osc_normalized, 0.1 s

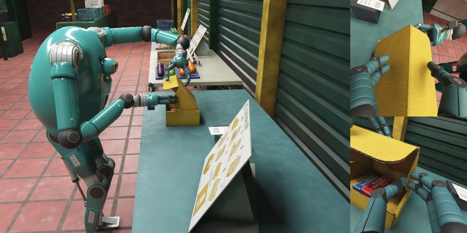R 471 -97 920, 92 37 -12, 38 -87 32, 0, tips 0 -11 146, 12 11 147, -12 3 146. L 491 23 981, -17 -70 -69, -97 -2 26, 80, tips 0 49 146, 12 -48 146, -12 -48 147. Base. Camera 454 -1526 1410, 1 93 -37, 100 -2 -1

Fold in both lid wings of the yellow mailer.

[0.000, 0.000, 0.000, 0.000, 0.000, 0.000, 1.00, 0.000, 0.000, 0.000, 0.000, 0.000, 0.000, 0.000, 0.000, 0.000, 0.004, -0.008, -0.011, 0.000, 0.000, 0.000, -0.28, 0.000, 0.000, 0.000, 0.000, 0.000, 0.000, 0.000, 0.000, 0.000, 0.000, 0.000, 0.000]
